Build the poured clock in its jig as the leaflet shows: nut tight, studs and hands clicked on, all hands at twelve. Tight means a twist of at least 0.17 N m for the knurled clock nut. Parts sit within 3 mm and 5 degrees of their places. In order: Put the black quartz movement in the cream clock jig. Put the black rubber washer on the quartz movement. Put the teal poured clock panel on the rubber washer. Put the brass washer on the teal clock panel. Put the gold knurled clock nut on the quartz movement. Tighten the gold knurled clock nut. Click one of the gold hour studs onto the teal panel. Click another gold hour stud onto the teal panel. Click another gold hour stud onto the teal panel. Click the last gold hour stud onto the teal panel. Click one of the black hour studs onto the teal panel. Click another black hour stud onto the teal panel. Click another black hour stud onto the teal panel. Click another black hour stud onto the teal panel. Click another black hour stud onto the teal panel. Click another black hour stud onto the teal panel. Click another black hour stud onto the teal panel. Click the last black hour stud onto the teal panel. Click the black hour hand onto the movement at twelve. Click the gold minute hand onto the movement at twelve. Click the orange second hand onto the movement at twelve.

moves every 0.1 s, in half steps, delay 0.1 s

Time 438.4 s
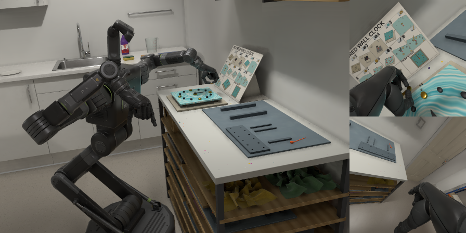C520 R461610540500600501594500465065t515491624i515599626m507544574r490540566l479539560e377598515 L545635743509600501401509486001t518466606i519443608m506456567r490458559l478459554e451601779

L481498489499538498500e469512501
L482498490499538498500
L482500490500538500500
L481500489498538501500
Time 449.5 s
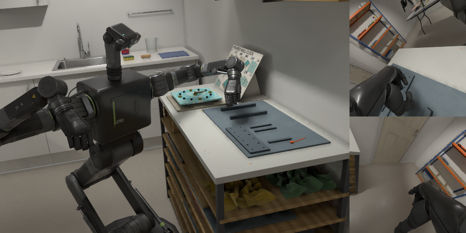C520 R421610485500600500569500428065t515491624i515599626m507544574r490540566l479539560e334598498 L558635630502600491531507595007t518469606i518437608m506456574r490460566l479461559e513606706

L539498451501466502500t500499500
L543498448500464500500t500499500
L543498448502464499500t500497500
L543498448502464499500t500496500
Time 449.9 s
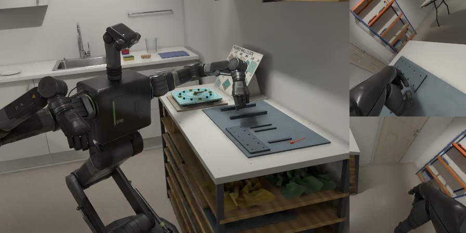C520 R421610485500600500569500428065t515491624i515599626m507544574r490540566l479539560e334598498 L566635620503600494508506600002t518467607i518443608m506456574r490460566l479461559e519604702

L544498447500462500500t500498499i500503498
L543500448501462502500t500499500i500500499
L543500448501462502500t500500499i500501499
L542498447502464499500t500499500i500499500
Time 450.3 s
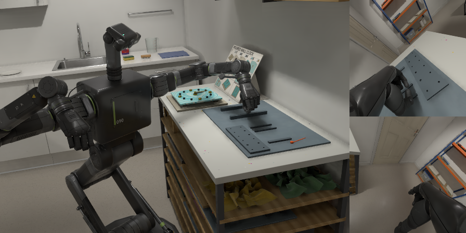C520 R421610485500600501569500428065t515491624i515599626m507544574r490540566l479539560e334598498 L575635610503600496481505598000t518464606i519444607m506456574r490460566l479461559e526601696

L543498448502464499500
L543498448500464500500
L543498448501462502500
L541498449501462502500
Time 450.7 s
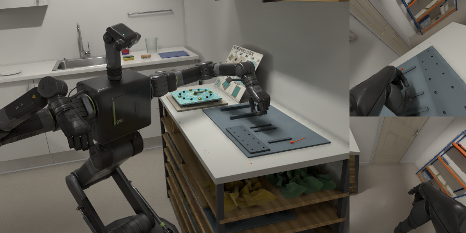C520 R421610485500600501569500428065t515491624i515599626m507544574r490540566l479539560e334598498 L584635599504600497455504589000t518463606i519444607m506456574r490460566l479461559e534600688

L541498449500464500500
L543500448500464500500e537488443
L543500448501464502500e535484439
L543498448500462500500
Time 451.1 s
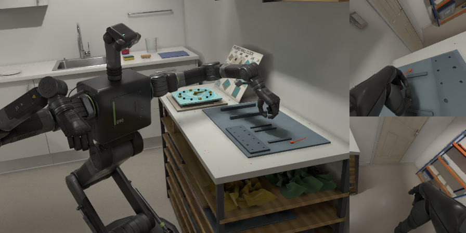C520 R421610485500600501569500428065t515491624i515599626m507544574r490540566l479539560e334598498 L593635588502600499433502574000t518463606i519444607m506456574r490460566l479461559e542599676

L541500449500462500500
L541502449500464500500
L541508449500464500500
L542518451501464502500
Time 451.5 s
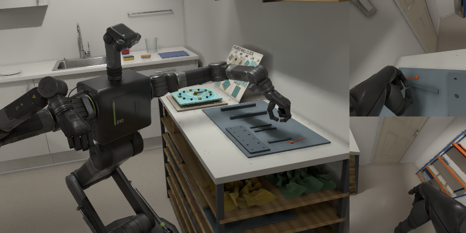C520 R421610485500600501569500428065t515491624i515599626m507544574r490540566l479539560e334598498 L603635577501600499415501553000t518463606i519444607m506456574r490460566l479461559e549596662

L537540454501466502500
L532558460500472500500
L521556477499482498500e507512460
L507542493
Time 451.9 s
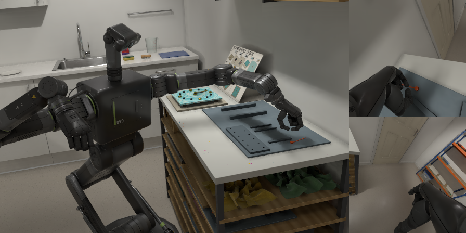C520 R421610485500600501569500428065t515491624i515599626m507544574r490540566l479539560e334598498 L611643567500600500405500531000t518463606i519444607m506456574r490460566l479461559e552598646

L501522502499498498500
L497508502
L498498501
hold
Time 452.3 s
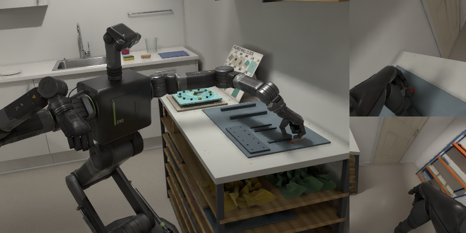C520 R421610485500600501569500428065t515491624i515599626m507544574r490540566l479539560e334598498 L612650566501600500404501528000t518463606i519444607m506456574r490460566l479461559e553599644

hold
hold
hold
L497496502
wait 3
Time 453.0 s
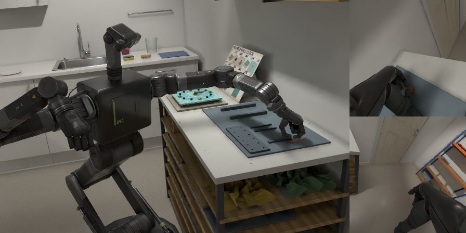C520 R421610485500600501569500428065t515491624i515599626m507544574r490540566l479539560e334598498 L612649566501600500404501528000t518463606i519444607m506456574r490460566l479461559e553599645

L501510502
L501524502
L501524502
L499512503
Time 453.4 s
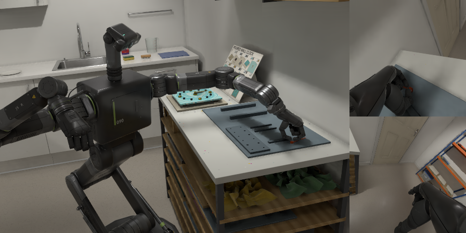C520 R421610485500600501569500428065t515491624i515599626m507544574r490540566l479539560e334598498 L612653566500600500404500528000t518463606i519444607m506456574r490460566l479461559e553600645

L498502501
L498500501
hold
Lt500501501
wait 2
L503500501
L509502499
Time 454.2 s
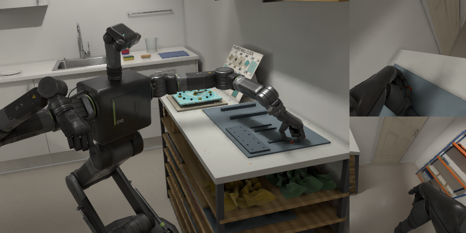C520 R421610485500600501569500428065t515491624i515599626m507544574r490540566l479539560e334598498 L612654566501600500404501528000t518463606i519444607m506456574r490460566l479461559e553601645

L515502497
L520502494t500500502
L524502494
L527504494
